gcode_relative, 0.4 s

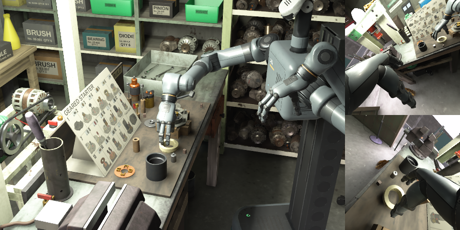R 570 50 877, 0 0 -100, 37 93 1, 86, tips 17 -3 125, 28 98 125, 6 100 125, -13 40 65. L 249 423 1175, 0 1 -100, -100 0 0, 96, tips 17 13 122, 29 -106 123, 6 -107 125, -18 -107 121. Base. Camera 677 1583 1848, -7 -87 -49, -100 8 -1

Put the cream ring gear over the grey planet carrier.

T1 G91 G1 X0.5 Y2.0 Z-13.8 A0.0 B0.0 C0.0 S90.8
